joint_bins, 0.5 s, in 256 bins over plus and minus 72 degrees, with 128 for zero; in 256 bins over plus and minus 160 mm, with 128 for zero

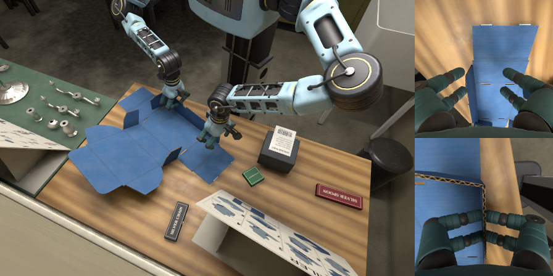R joints 38 32 -87 114 40 -85 -96, 283 -59 35, 1 0 -100, -100 1 -1, 0, tips 19 -8 105, 19 6 103, -19 6 104, -19 -7 103. L joints 84 59 -125 126 62 -57 -105, 318 196 84, 0 -8 -100, 100 -1 0, 58, tips 19 37 119, 19 -37 119, -19 -37 119, -19 36 119. Torso joints 788. Base. Camera 662 478 776, -40 -37 -84, -69 73 0

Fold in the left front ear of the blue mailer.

128 128 128 128 128 128 128 0 128 127 129 128 128 128 128 128 128 128 128 127 124 128 130 131 122 122 133 132 128 128 128 128 128 128 128 128 128 128 128 128 128 128 128 128
